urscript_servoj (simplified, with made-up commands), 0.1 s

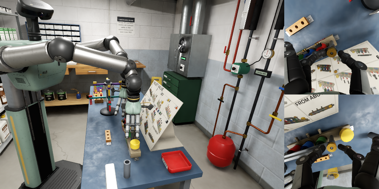R joints 106 4 -131 52 -66 36 -143, 689 -123 123, 1 0 -100, 25 -97 1, 33, tips 0 -26 145, 23 101 130, 0 25 147, -23 101 131. L joints 107 10 -114 79 -73 20 65, 590 57 125, 0 1 -100, 6 100 1, 33, tips 0 26 145, 23 -101 131, 0 -24 147, -23 -102 129. Torso joints 740. Base. Camera 881 -814 564, -20 92 -35, 97 23 5
right: servoj([1.8557, 0.0613, -2.2939, 0.9160, -1.1470, 0.6315, -2.4976])
right: rq_move(189)
right: set_thumb([0.000, -0.026, 0.145])
right: set_index([0.023, 0.101, 0.130])
right: set_middle([0.000, 0.025, 0.147])
right: set_ring([-0.023, 0.101, 0.131])
left: servoj([1.8615, 0.1823, -1.9920, 1.3755, -1.2723, 0.3473, 1.1266])
left: rq_move(188)
left: set_thumb([0.000, 0.026, 0.145])
left: set_index([0.023, -0.101, 0.131])
left: set_middle([0.000, -0.024, 0.147])
left: set_ring([-0.023, -0.102, 0.129])
set_torso([0.740])
set_base([0.000, 0.000, 0.0000])

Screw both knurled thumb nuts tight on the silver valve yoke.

right: servoj([1.8589, 0.0594, -2.3002, 0.9206, -1.1427, 0.6352, -2.5297])
right: rq_move(188)
right: set_index([0.023, 0.103, 0.129])
right: set_ring([-0.023, 0.103, 0.129])
left: servoj([1.8599, 0.1821, -1.9936, 1.3735, -1.2708, 0.3473, 1.1231])
left: rq_move(189)
left: set_thumb([0.000, 0.027, 0.145])
left: set_index([0.023, -0.103, 0.129])
left: set_ring([-0.023, -0.102, 0.130])
set_base([0.000, 0.000, -0.0001])
